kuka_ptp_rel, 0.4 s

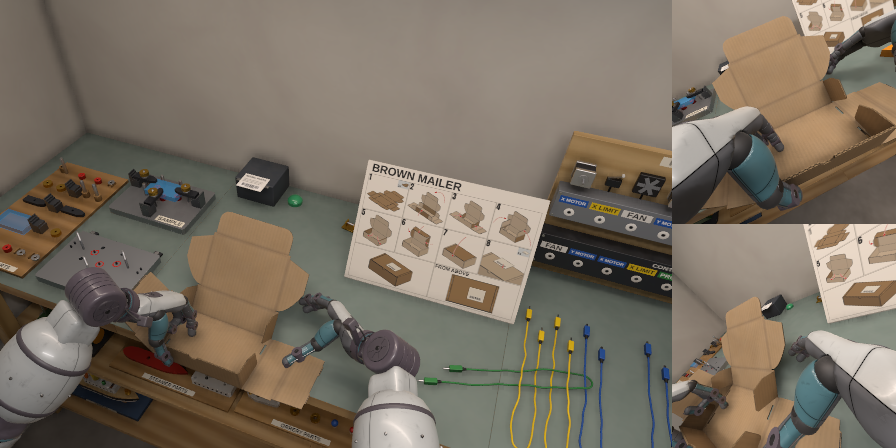R joints 65 38 -39 79 100 -55 20, 809 -134 62, -28 83 -48, 96 23 -15, 119, tips 22 -28 144, 30 145 144, 6 145 146. L joints 46 14 -17 112 20 -95 29, 701 95 28, -11 -21 -97, -99 1 11, 43, tips 24 -14 154, 22 -101 155, 9 -54 93. Torso joints 472. Base. Camera 195 -451 1009, 69 26 -68, 38 -92 3

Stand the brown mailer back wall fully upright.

R: PTP_REL {A1 -0.28, A2 -2.50, A3 -0.57, A4 -0.65, A5 -0.86, A6 1.00, A7 0.22}
R: SET_thumb({thumb_x 0.2, thumb_y 2.3, thumb_z 0.2})
R: SET_index({index_x 0.0, index_y -2.1, index_z 3.1})
R: SET_middle({middle_x 0.0, middle_y -1.4, middle_z 1.9})
L: GRIP(44.0)
L: SET_index({index_x -0.6, index_y -0.3, index_z -1.3})
